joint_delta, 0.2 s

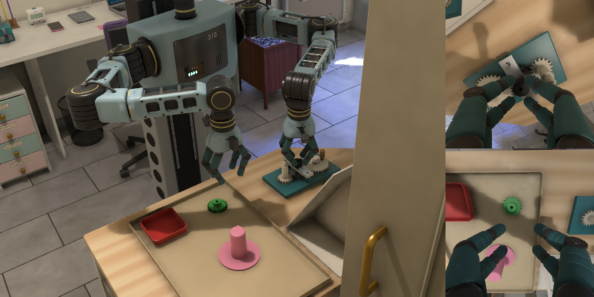R joints 99 52 -93 106 -84 93 151, 466 -211 132, 1 -1 -100, 13 99 0, 39, tips 19 -27 131, 19 27 131, -19 27 131, -19 -27 131. L joints 91 16 -94 81 -89 87 -61, 497 18 75, 0 0 -100, -60 -80 0, 12, tips 18 14 131, 19 -14 131, -19 -14 131, -19 14 131. Torso joints 661. Base. Camera 1233 -799 862, -66 50 -56, 64 77 -7

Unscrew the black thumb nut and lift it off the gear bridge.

R500500500500500500500501t500500500i500500500m500500500r500500500 L497500503499498501179500t500500501i500500500m500500500r500501500 B500500500
